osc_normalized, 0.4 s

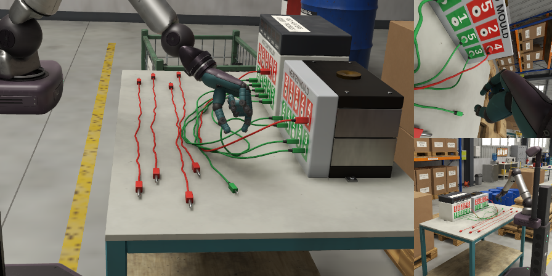R 582 -346 120, 6 -54 -84, 99 -4 10, 12, tips 15 28 124, 15 66 125, 6 43 74, -10 40 66, -22 40 59. Base. Camera 357 -1601 574, 12 93 -36, 99 -11 5

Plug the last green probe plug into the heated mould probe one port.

[-0.029, -0.301, -0.315, -0.217, 0.107, 0.254, 0.75, 0.000, 0.000, 0.000, 0.000, 0.000, 0.000, 0.000, 0.000, 0.000, 0.000, 0.000, 0.000, 0.000, 0.000, 0.000, 0.000, 0.000, 0.000]
